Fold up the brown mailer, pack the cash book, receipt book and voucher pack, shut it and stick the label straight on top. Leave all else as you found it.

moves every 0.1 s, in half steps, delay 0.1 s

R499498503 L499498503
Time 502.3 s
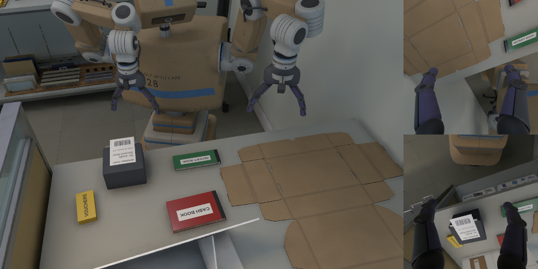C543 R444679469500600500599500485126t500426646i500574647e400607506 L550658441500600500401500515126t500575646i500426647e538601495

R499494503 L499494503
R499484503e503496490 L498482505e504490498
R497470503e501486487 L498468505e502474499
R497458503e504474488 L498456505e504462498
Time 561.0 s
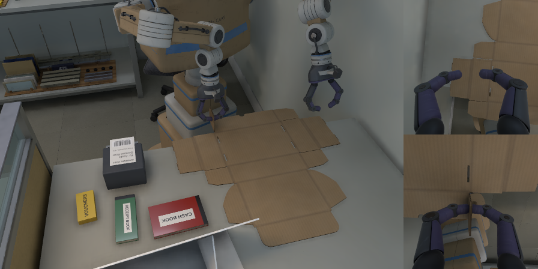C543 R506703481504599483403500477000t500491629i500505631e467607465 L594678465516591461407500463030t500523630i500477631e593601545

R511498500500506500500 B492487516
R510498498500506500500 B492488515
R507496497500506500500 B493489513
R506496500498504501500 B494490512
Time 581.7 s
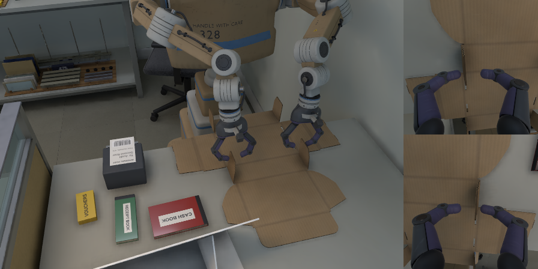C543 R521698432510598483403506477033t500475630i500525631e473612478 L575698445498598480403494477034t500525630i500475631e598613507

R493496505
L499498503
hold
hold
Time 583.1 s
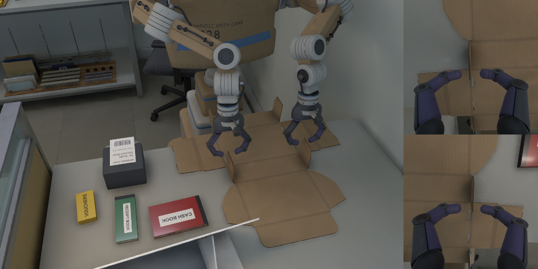C543 R518695434505598480403500477033t500475630i500525631e472610478 L577698447505598480403500477029t500523630i500478631e598611507

R540500561485500495500 Lt500497500i500505500
R549524571482500494500 Li500505500
R550542570483500496500 Lt500497500i500505500
R547558561 Lt500497500i500505500
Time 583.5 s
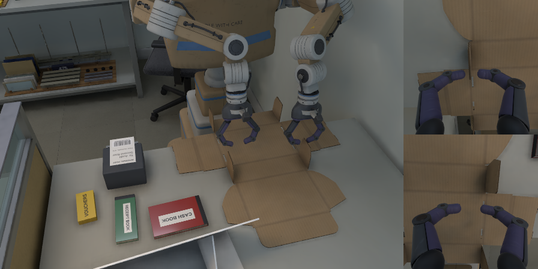C543 R527697446507595470403500477033t500475630i500525631e474608479 L577697447505598480403500477020t500520630i500483631e598611507

R539568547 Lt500496500i500505500
R525562529 Lt500496500i500505500
R512548519 Lt500496500i500505500
R504530509 Lt500496500i500505500
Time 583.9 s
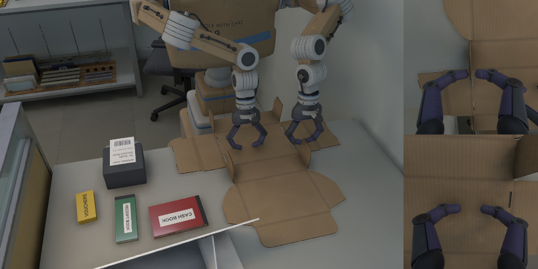C543 R535711454507594467403499478033t500475630i500525631e483617482 L577698447505598480403500477009t500515631i500489631e598611507

R500518504 Lt500496500i500505500
R499514503 Lt500496500i500505500
R497514503500498500500t500500501i500498501 Lt500495499
Rt500504500i500492499 Lt500497497i500506496
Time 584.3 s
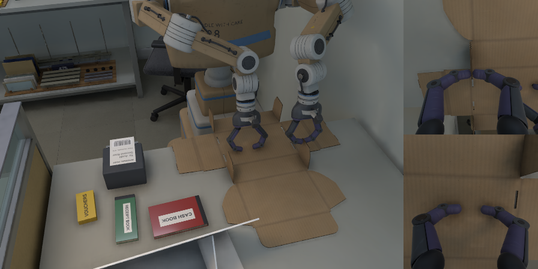C543 R535713454508594467403500477033t500476628i500525628e484619482 L577697447505598480403500477000t500510631i500494631e598611507

Rt500507499i500487497 Lt500491493i500516488
Rt500508498i500486495 Lt500485488i500525479
R493510503501500502500t500505500i500493498 L499496507t500483487i500526477
Rt500500503i500501502 L494496511t500483487i500527477
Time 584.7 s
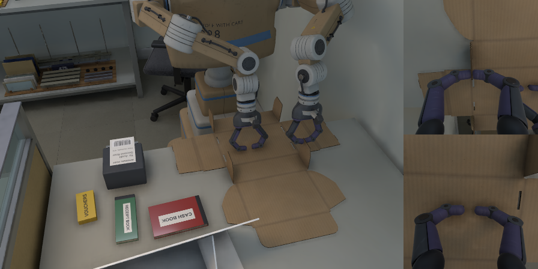C543 R536714454508594467403501477013t500483624i500513624e484620482 L578698447505598480403500477000t500509629i500495630e598611507

Rt500496504i500506504 L493496516
Rt500495505i500508505 L493496520
Rt500494505i500508505 L493496525
Ri500508505 L492498527
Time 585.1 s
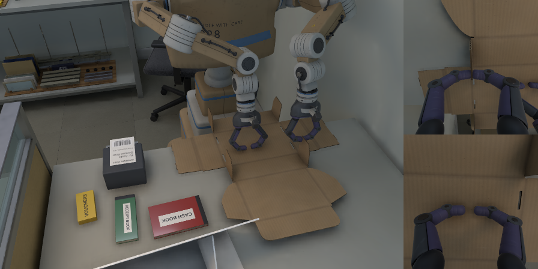C543 R536713455508594467403501477014t500483625i500514625e484620482 L577697450505598479403500477000t500509630i500495630e600610508

Rt500494505i500508505 L491502530
Ri500508504 L488506535e510494504
L486512540
Rt500494504i500508504 L485520543
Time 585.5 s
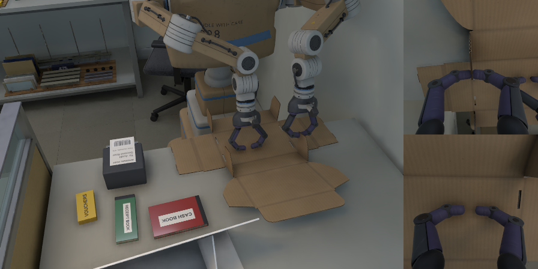C543 R536713455508594467403500477017t500482625i500516626e484620482 L576698455505598479403500477000t500509630i500495630e603609509

L487526542
R496508500i500507504 L489532537
L489536532
L490538528i500526479
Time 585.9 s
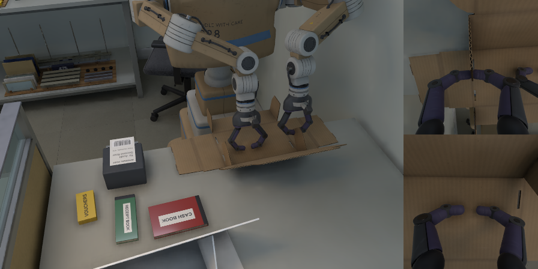C543 R535713455508594467403500477019t500481626i500517626e484620482 L574702462505598479403500477000t500510630i500495629e606610510

L493538520
L493536516
L496534510
L497530508
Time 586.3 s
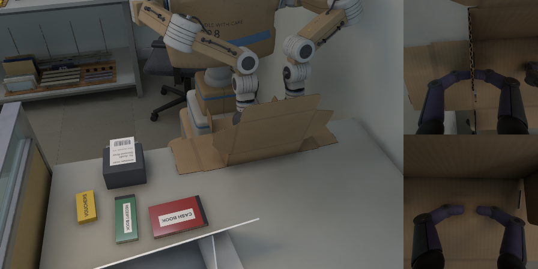C543 R535713455508594467403500477019t500481625i500517626e484620482 L573709466505598479403500477000t500510630i500495629e607614509

L497520503
hold
hold
Lt500481486i500526481
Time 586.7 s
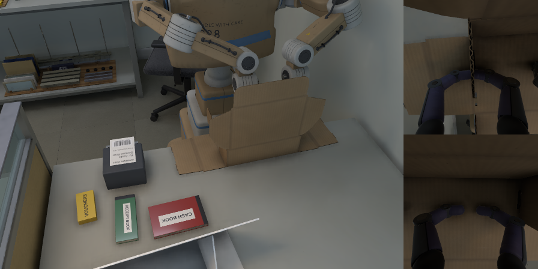C543 R535713455508594467403500477019t500481625i500517626e484620482 L573712467505598479403500477000t500510630i500495629e607616509

R494506502
R482490509508498503500
R469472519517496504500t500495504i500506504
R453454528519496505500t500498502
R438444534517498504500t500500501
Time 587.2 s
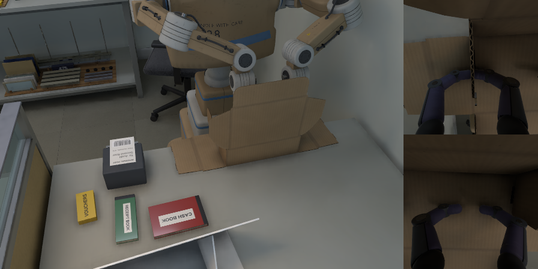C543 R530709458507597475403500475030t500476630i500523630e478615479 L573712467505598479403500477000t500510630i500495629e607616509

R426446537
R423452538505500502500
R430464540
R438472545
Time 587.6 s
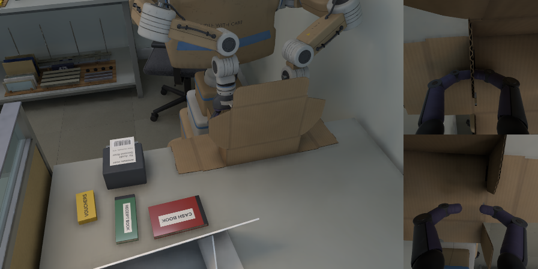C543 R517700465506598479403500475030t500476630i500523630e467609477 L573712467505598479403500477000t500510630i500495629e607616509

R451482548501500502500
R460490551
R473496546
R478498537
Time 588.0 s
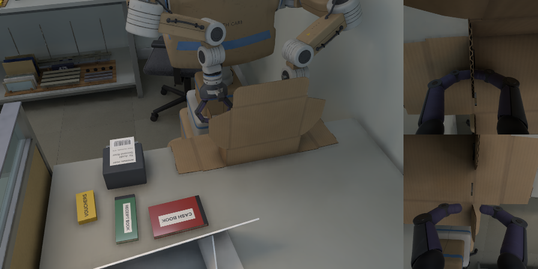C543 R508697475506598479403500474030t500476630i500523630e459605476 L573712467505598479403500477000t500510630i500495630e607616509

R488498522
hold
Lt500481484
hold
hold
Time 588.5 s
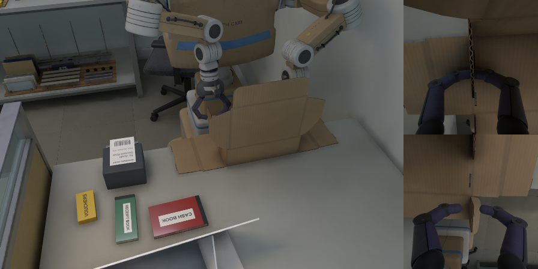C543 R506697479505598480403500475030t500476630i500523630e459604476 L573712467505598479403500477000t500510630i500495629e607616509

hold
hold
R500498500
hold
R501498502
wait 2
Rt500505500i500495500
hold
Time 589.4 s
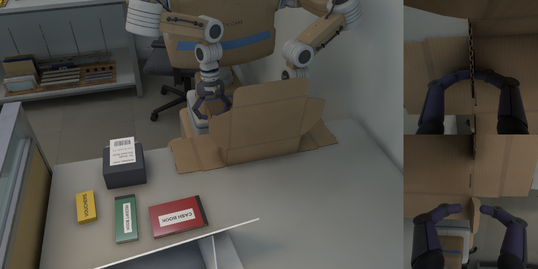C543 R506697478505598480403500474030t500476630i500523630e459604476 L573712467505598479403500477000t500510630i500495629e607616509

Rt500504500
Rt500503500i500495500
hold
Rt500502500i500495500
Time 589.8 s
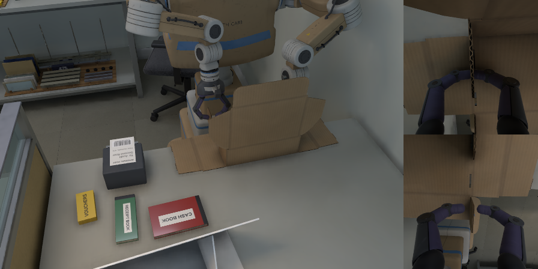C543 R506697478505598480403500474019t500482630i500518630e459604476 L573712467505598479403500477000t500510630i500495629e607616509

Rt500503500i500495500 Li500525481
Rt500503500i500495500
Rt500504500i500495500
Rt500504500i500495500
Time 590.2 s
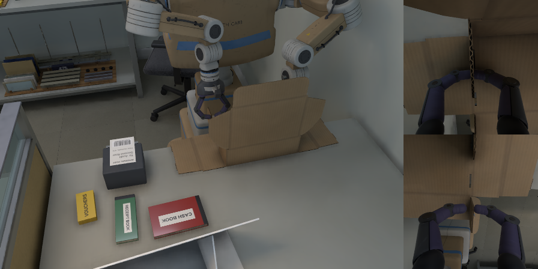C543 R506697478505598480403500474010t500485630i500512630e459604476 L573712467505598479403500477000t500510630i500495629e607616509

Rt500504500i500495500
Rt500504500i500495500
Rt500504500i500496500
Rt500502498i500495497
